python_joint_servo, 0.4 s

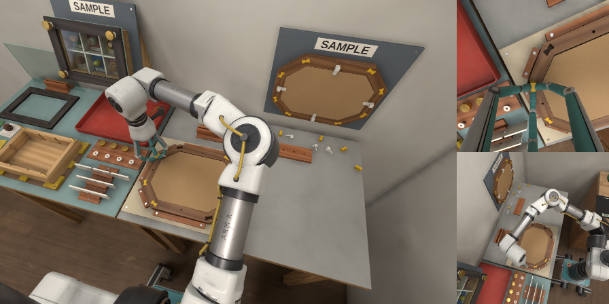R joints 130 7 -106 82 -63 82 32, 539 123 890, 0 0 -100, -80 -61 0, 6, tips 0 -9 199, 8 5 199, -9 5 199. Torso joints 171. Base. Camera 186 -238 1583, 53 13 -84, 25 -97 1
arm.servo_j([2.271, 0.129, -1.849, 1.437, -1.101, 1.435, 0.562])
arm.gripper.move(0.006)
arm.move_thumb(0.000, -0.009, 0.199)
arm.move_index(0.008, 0.005, 0.199)
arm.move_middle(-0.009, 0.005, 0.199)
torso.move(0.171)
base.move(0.000, 0.000, 0.000)

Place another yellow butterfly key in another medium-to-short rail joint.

arm.servo_j([2.270, 0.129, -1.850, 1.438, -1.102, 1.434, 0.562])
arm.gripper.move(0.014)
arm.move_thumb(0.000, -0.014, 0.199)
arm.move_index(0.013, 0.008, 0.199)
arm.move_middle(-0.013, 0.008, 0.199)
